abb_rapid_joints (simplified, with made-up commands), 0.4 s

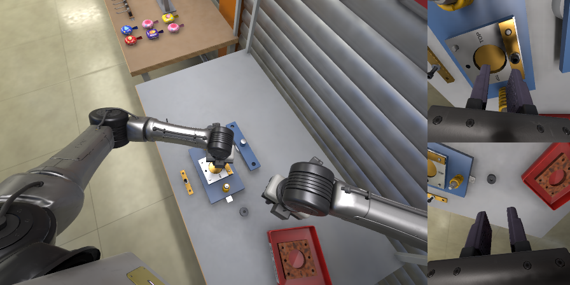R joints 85 30 -98 130 80 -85 100, 351 -72 291, 0 0 -100, 0 -100 0, 25. L joints 44 36 -74 108 52 -88 97, 417 140 108, 0 0 -100, 49 -87 0, 26. Torso joints 453. Base. Head 33 66. Camera 210 32 799, 34 22 -91, 54 -84 0
T_ROB_R: MoveAbsJ [85.1,30.4,-97.7,129.7,80.0,-84.8,100.2], v10, fine, tool0;
T_ROB_R: g_MoveTo 25.1;
T_ROB_L: MoveAbsJ [44.4,36.2,-74.4,108.5,51.7,-88.5,96.9], v10, fine, tool0;
T_ROB_L: g_MoveTo 25.6;
Set_torso [453.3];
Set_base [0.0,0.0,0.0];
Set_head [32.9,65.9];

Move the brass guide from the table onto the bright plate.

T_ROB_R: MoveAbsJ [85.2,30.3,-97.6,129.8,80.2,-84.9,100.2], v10, fine, tool0;
T_ROB_L: MoveAbsJ [48.3,42.7,-84.9,114.9,52.2,-82.1,54.3], v150, fine, tool0;
T_ROB_L: g_MoveTo 33.7;
Set_base [0.1,0.1,0.0];
Set_head [32.8,65.9];
